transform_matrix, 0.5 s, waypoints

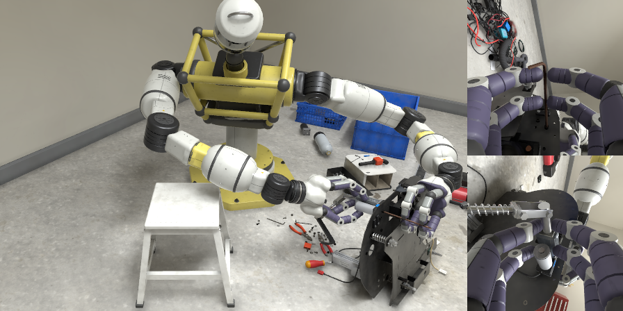R 600 532 347, -36 88 -29, -34 17 93, 12, tips 30 -15 234, 29 23 235, -29 28 234, -29 -31 234. L 749 696 386, 83 -54 -12, 1 -20 98, 6, tips 29 16 210, 29 -16 211, -29 -16 211, -29 16 211. Camera 1892 290 1221, -86 -15 -49, -18 98 2
right matrix: -0.868 -0.336 -0.365 0.600 -0.437 0.169 0.884 0.532 -0.236 0.926 -0.293 0.347; gripper: 0.012; thumb: 0.030 -0.015 0.234; index: 0.029 0.023 0.235; middle: -0.029 0.028 0.234; ring: -0.029 -0.031 0.234
left matrix: 0.554 0.012 0.832 0.749 0.817 -0.199 -0.541 0.696 0.159 0.980 -0.120 0.386; gripper: 0.006; thumb: 0.029 0.016 0.210; index: 0.029 -0.016 0.211; middle: -0.029 -0.016 0.211; ring: -0.029 0.016 0.211

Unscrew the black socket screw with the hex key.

right matrix: -0.865 -0.339 -0.369 0.601 -0.445 0.183 0.876 0.532 -0.230 0.923 -0.310 0.347; gripper: 0.000; thumb: 0.030 0.006 0.225; index: 0.028 -0.023 0.208; middle: -0.030 -0.004 0.222; ring: -0.030 0.007 0.218
left matrix: 0.554 0.013 0.832 0.749 0.817 -0.199 -0.541 0.697 0.159 0.980 -0.121 0.386; gripper: 0.000; thumb: 0.029 0.011 0.209; index: 0.029 -0.008 0.208; middle: -0.029 -0.008 0.208; ring: -0.029 0.009 0.208
